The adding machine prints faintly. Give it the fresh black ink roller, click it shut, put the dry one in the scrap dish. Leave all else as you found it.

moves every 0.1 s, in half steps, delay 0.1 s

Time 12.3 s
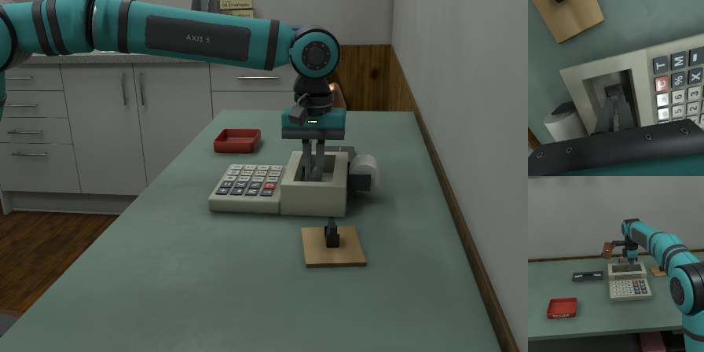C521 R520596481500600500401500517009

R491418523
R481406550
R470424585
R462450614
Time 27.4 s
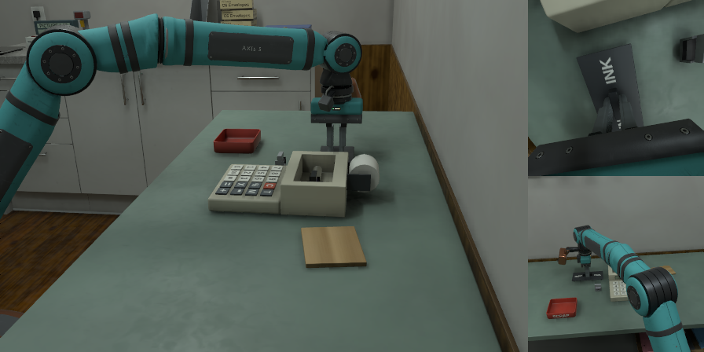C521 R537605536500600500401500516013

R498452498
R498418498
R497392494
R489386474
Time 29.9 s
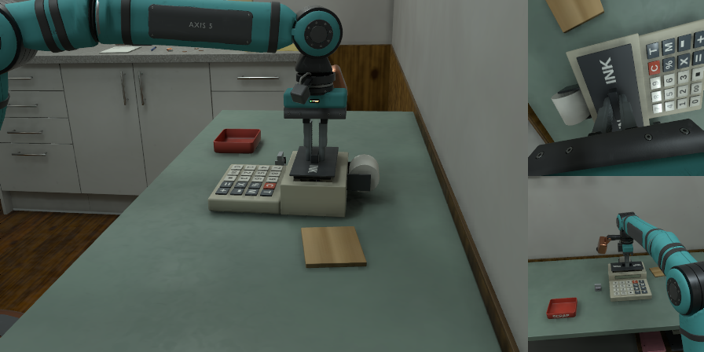C521 R521589486500600500401500516013

R498528500
R498528498
R498534498
R498536498
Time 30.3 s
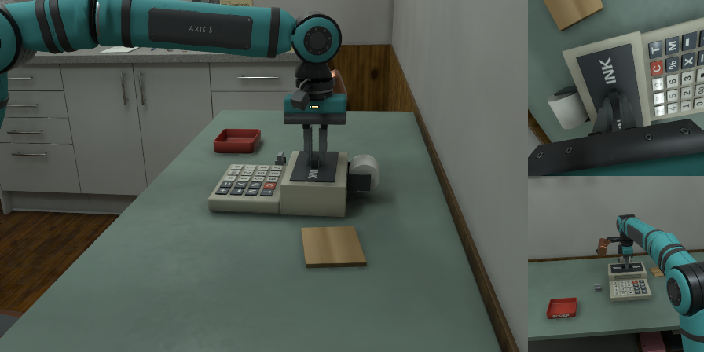C521 R521591487501600501401501516013

R496532497
R496520497
R496508497
R496500497
R496496497
R496494497
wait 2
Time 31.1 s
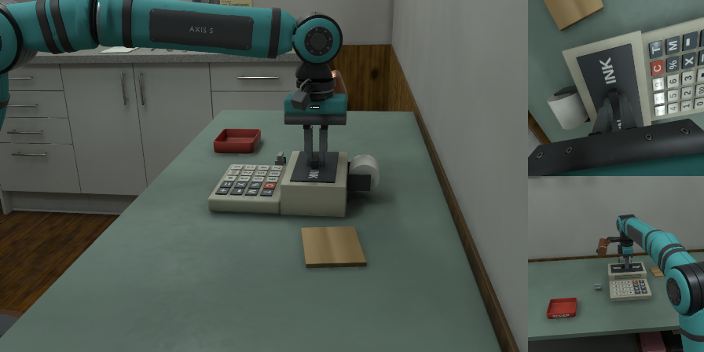C521 R521591487500600501401500516013

hold
R496494497500500500525
hold
hold
hold
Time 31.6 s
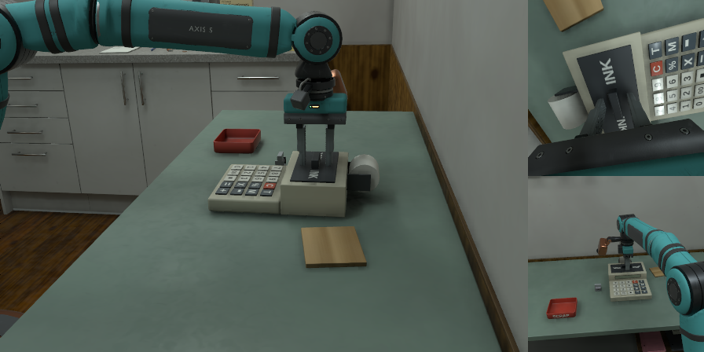C521 R521591486500600501401500516038

R498486502
R497464504
R488452525
R474456559
R460472597
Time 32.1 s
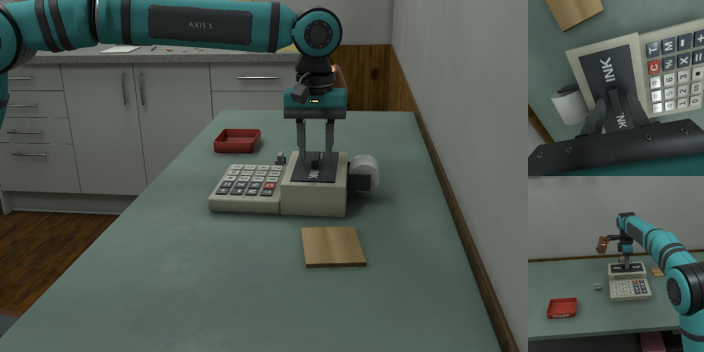C521 R520586488500600501401500516038

R451486622
R447494634
R445500636500500500500
R446518628
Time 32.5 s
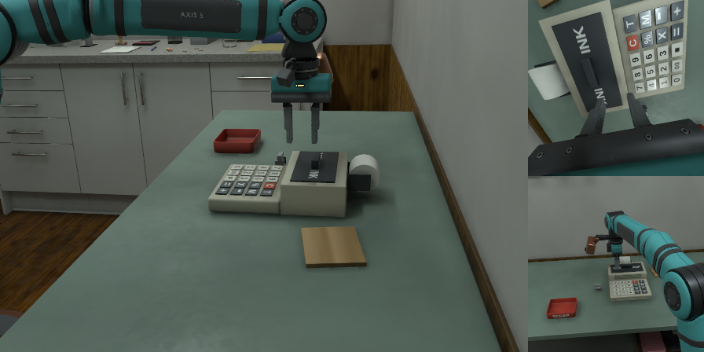C521 R513584506500600500401500516038

R451542616
R461560593
R471564565
R483552538
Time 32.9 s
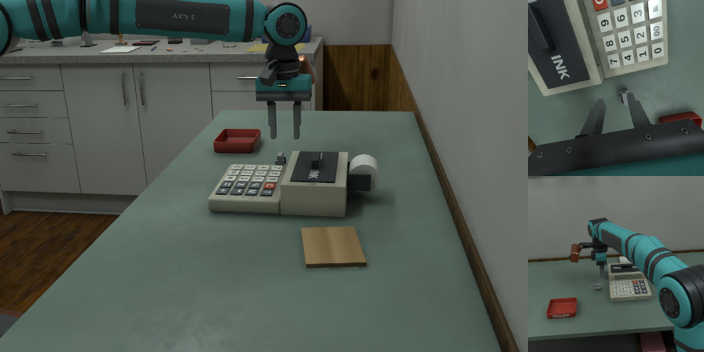C521 R507589522500600500401500516038

R490530517
hold
hold
hold
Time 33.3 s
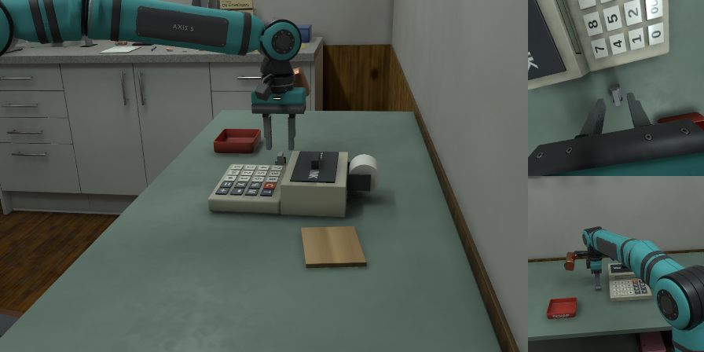C521 R505596527500600500401500516038

hold
R498510498
R498522498
R498530498500498500500
R498528498
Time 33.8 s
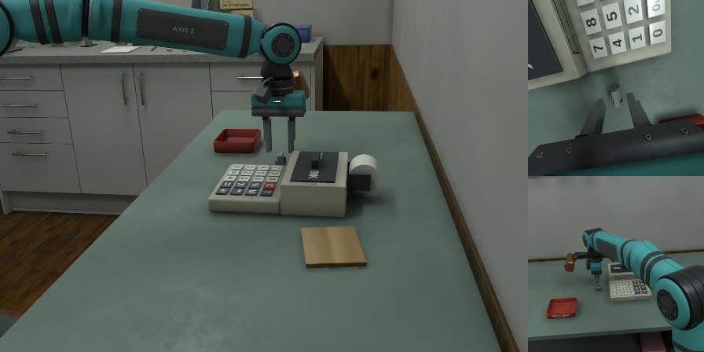C521 R505598527500600500401500516038

R496518497
hold
hold
R498498500500500500462
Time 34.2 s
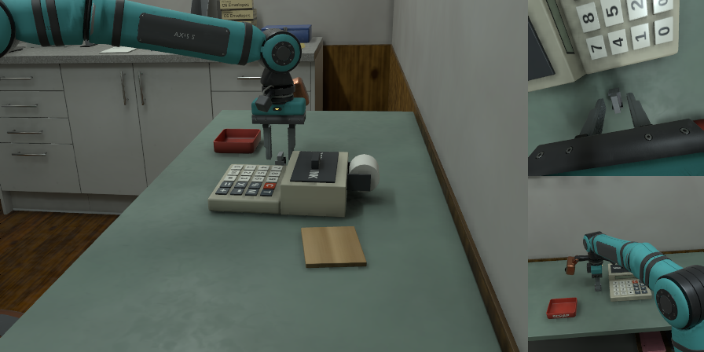C521 R505602527500600500401500515038

hold
hold
hold
hold
hold
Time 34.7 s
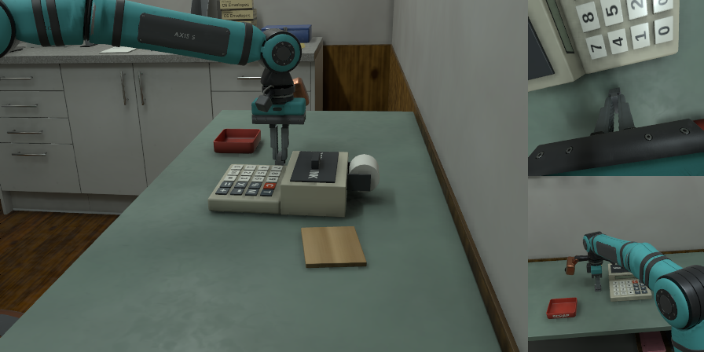C521 R505602527500600500401500515009

R498478498
R496456501
R488426514
R475412535
R459426563
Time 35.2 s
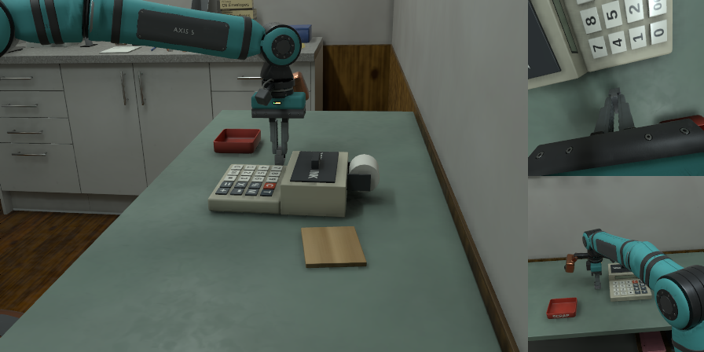C521 R504597528500600500401500515009

R443450587
R433474606
R430486613
R427494615
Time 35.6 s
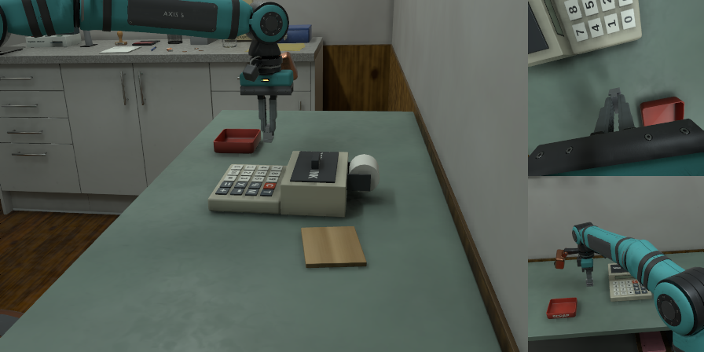C521 R496588542500600500401500515009

R427498615
R428500613
R433504606502502500500
R444514585
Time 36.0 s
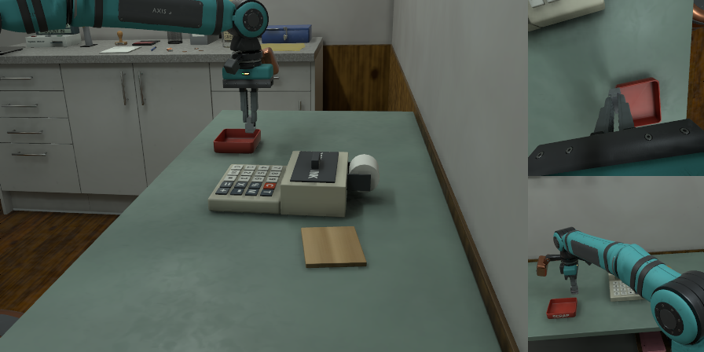C521 R486588557500600500401500515009

R459522559
R475520533
hold
hold
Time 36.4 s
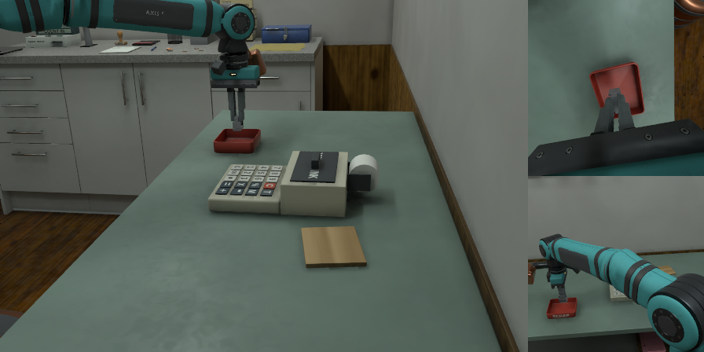C521 R479591569500600500401500516009

hold
hold
R498520498
R498542498
R498556498
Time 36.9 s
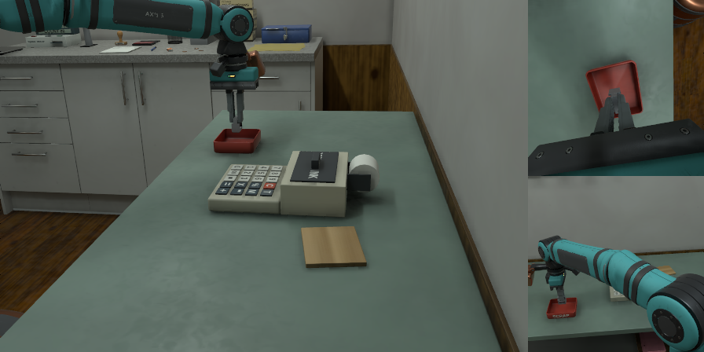C521 R479592570500600500401500516009

R498552498
R498534498
hold
hold
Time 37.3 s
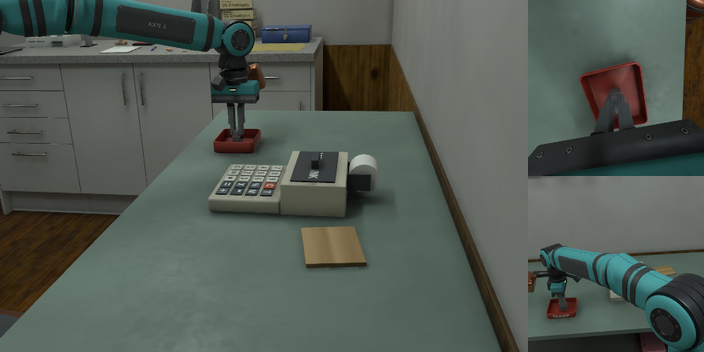C521 R479600569500600500401500516009

hold
R498498500500500500523
hold
hold
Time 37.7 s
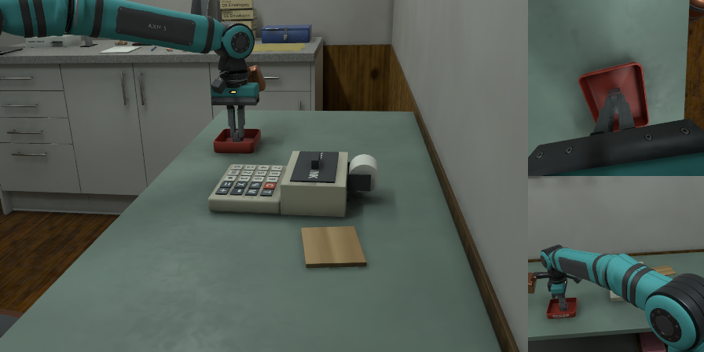C521 R479601569500600500401500516019

hold
R498494498
R498478498
R496454497500500500509
R491422495
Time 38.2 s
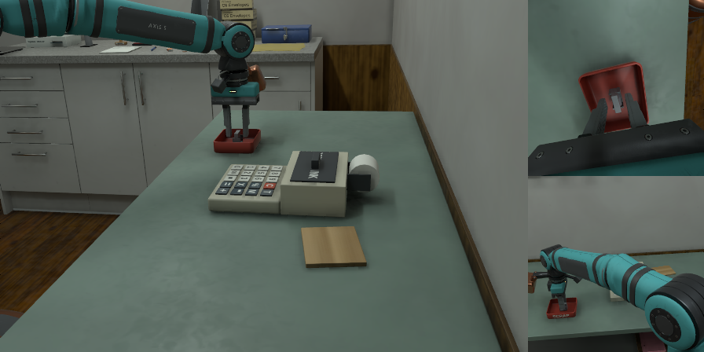C521 R479600569500600500401500516032

R481396489500500500529
R470384482
R461384476500500500509
R459402476
